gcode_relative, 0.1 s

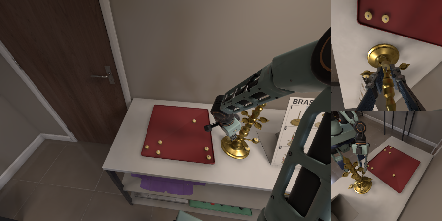R 507 24 145, 36 -34 -87, 69 72 1, 21. Camera -5 165 727, 66 27 -70, 38 -93 0

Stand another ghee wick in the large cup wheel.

G91 G1 X-1.0 Y-1.5 Z-0.4 A0.0 B0.0 C0.0 S20.3
